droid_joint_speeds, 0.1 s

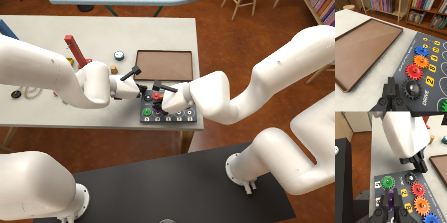R joints 107 -39 -64 170 37 -18 -74, 334 -45 81, 26 68 -69, 94 -35 0, 9. L joints 1 9 32 138 109 24 -140, 451 17 45, 27 -72 -64, -94 -35 0, 0. Camera -37 -12 689, 48 -9 -87, -18 -98 0

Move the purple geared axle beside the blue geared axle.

[-1.09, -0.06, 0.34, 0.01, -0.16, 0.76, -0.35, 1.00, 0.00, 0.00, 0.00, 0.01, 0.00, 0.01, 0.00, 1.00]
